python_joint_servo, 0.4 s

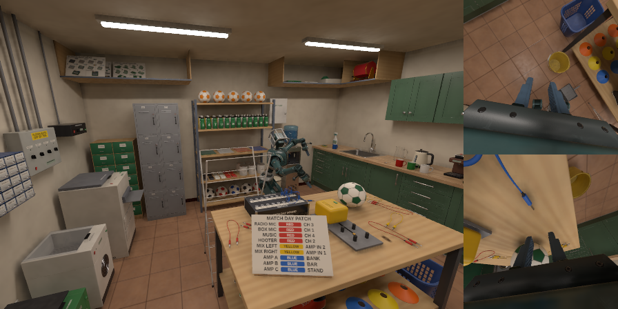R joints 66 69 -12 43 -109 102 -59, 454 -673 149, 52 24 -82, -42 91 0, 30. L joints 132 56 -96 121 -77 90 -120, 407 203 239, 43 -4 -90, -9 -100 0, 32. Torso joints 312. Base. Camera 456 -2492 862, -38 89 -23, 92 39 -1
right.servo_j([1.158, 1.206, -0.204, 0.744, -1.894, 1.772, -1.030])
right.gripper.move(0.030)
left.servo_j([2.300, 0.979, -1.674, 2.115, -1.347, 1.565, -2.092])
left.gripper.move(0.032)
torso.move(0.312)
base.move(0.000, 0.000, 0.000)

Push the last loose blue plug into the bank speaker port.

right.servo_j([0.987, 1.224, -0.163, 0.662, -1.806, 1.677, -1.179])
